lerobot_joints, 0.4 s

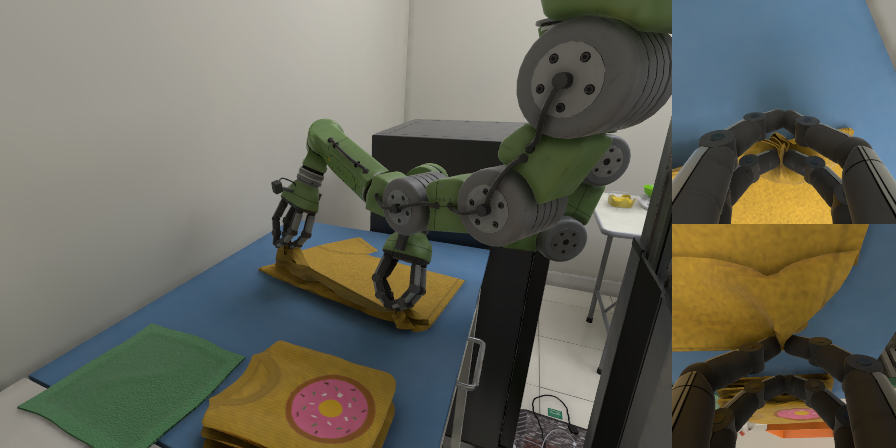R joints -27 -25 29 116 164 121 2, 351 52 70, 8 53 -84, -99 14 0, 0, tips 18 -9 143, 18 7 143, -18 5 143, -18 -5 143. L joints -31 27 37 46 109 128 -45, 639 -10 129, 30 30 -91, 89 -43 15, 0, tips 18 4 147, 18 -5 148, -18 -9 145, -18 7 144. Torso joints 698. Base. Camera 161 702 488, 41 -84 -35, -90 -43 -1
{"right_j1.pos": -27.1, "right_j2.pos": -25.0, "right_j3.pos": 28.7, "right_j4.pos": 116.1, "right_j5.pos": 164.1, "right_j6.pos": 121.1, "right_j7.pos": 1.8, "right_grip.pos": 0, "right_thumb_x.pos": 17.8, "right_thumb_y.pos": -8.6, "right_thumb_z.pos": 143.3, "right_index_x.pos": 18.4, "right_index_y.pos": 7.4, "right_index_z.pos": 143.3, "right_middle_x.pos": -18.4, "right_middle_y.pos": 4.8, "right_middle_z.pos": 142.7, "right_ring_x.pos": -18.4, "right_ring_y.pos": -4.5, "right_ring_z.pos": 142.6, "left_j1.pos": -31.4, "left_j2.pos": 26.7, "left_j3.pos": 37.3, "left_j4.pos": 46.5, "left_j5.pos": 109.1, "left_j6.pos": 127.9, "left_j7.pos": -45.4, "left_grip.pos": 0, "left_thumb_x.pos": 18.4, "left_thumb_y.pos": 4.0, "left_thumb_z.pos": 146.6, "left_index_x.pos": 18.4, "left_index_y.pos": -4.9, "left_index_z.pos": 147.8, "left_middle_x.pos": -18.4, "left_middle_y.pos": -9.1, "left_middle_z.pos": 144.8, "left_ring_x.pos": -18.4, "left_ring_y.pos": 6.6, "left_ring_z.pos": 144.4, "t1.pos": 697.7, "forward.pos": 0.0, "left.pos": 0.0, "turn_left.pos": 0.0}

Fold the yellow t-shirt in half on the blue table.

{"right_j1.pos": -30.0, "right_j2.pos": -23.1, "right_j3.pos": 29.3, "right_j4.pos": 113.9, "right_j5.pos": 160.9, "right_j6.pos": 122.3, "right_j7.pos": 3.4, "right_grip.pos": 0, "right_thumb_x.pos": 18.0, "right_thumb_y.pos": 14.3, "right_thumb_z.pos": 130.1, "right_index_x.pos": 18.4, "right_index_y.pos": -25.9, "right_index_z.pos": 121.0, "right_middle_x.pos": -18.4, "right_middle_y.pos": -27.0, "right_middle_z.pos": 120.7, "right_ring_x.pos": -18.4, "right_ring_y.pos": 27.1, "right_ring_z.pos": 120.6, "left_j1.pos": -27.6, "left_j2.pos": 26.1, "left_j3.pos": 38.2, "left_j4.pos": 46.8, "left_j5.pos": 109.6, "left_j6.pos": 131.1, "left_j7.pos": -43.4, "left_grip.pos": 0, "left_thumb_x.pos": 18.4, "left_thumb_y.pos": -26.4, "left_thumb_z.pos": 125.9, "left_index_x.pos": 18.4, "left_index_y.pos": 39.7, "left_index_z.pos": 112.0, "left_middle_x.pos": -18.4, "left_middle_y.pos": 28.8, "left_middle_z.pos": 118.7, "left_ring_x.pos": -18.4, "left_ring_y.pos": -30.2, "left_ring_z.pos": 118.4, "t1.pos": 697.7, "forward.pos": 0.0, "left.pos": -0.1, "turn_left.pos": 0.0}
